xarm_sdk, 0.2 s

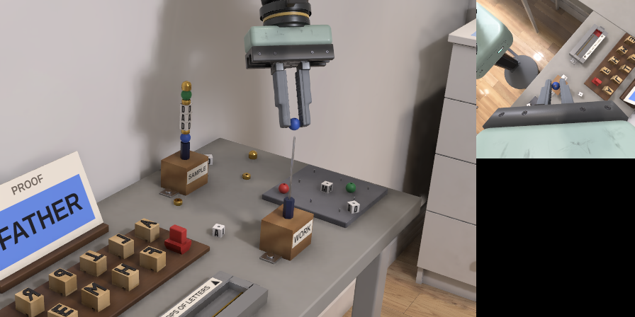R 471 161 194, -38 36 -85, 71 71 -2, 16. Camera 11 1036 572, 48 -77 -41, -84 -55 5
arm.set_servo_cartesian([471.4, 161.4, 193.9, -179.0, -31.3, 134.3])
arm.set_gripper_position(123)

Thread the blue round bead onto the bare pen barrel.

arm.set_servo_cartesian([467.2, 165.2, 188.9, -178.1, -31.3, 133.9])
arm.set_gripper_position(101)
